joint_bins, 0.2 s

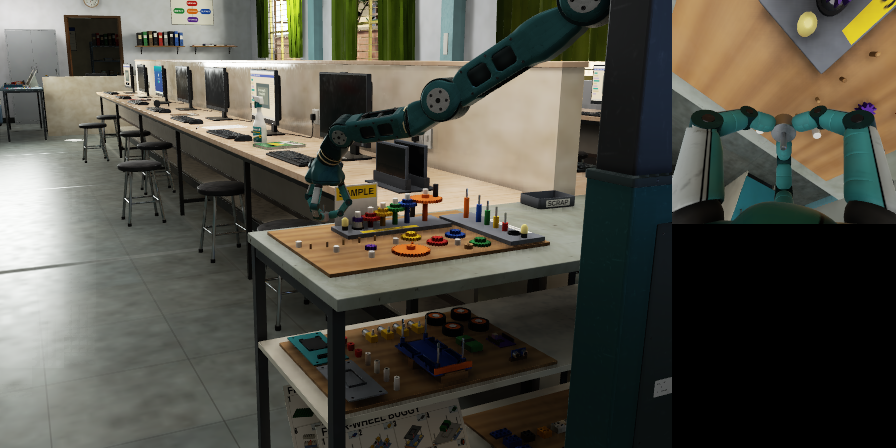R joints -36 49 30 -20 -40 -148, 591 336 845, 4 3 -100, -96 -26 -5, 22, tips 0 -19 135, 16 10 136, -16 9 135. Torso joints 714. Base. Camera -960 968 1241, 89 -38 -24, -40 -92 0

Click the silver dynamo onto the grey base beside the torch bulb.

129 117 157 132 110 122 12 128 128 128 128 128 128 128 128 128 128 128 128 128
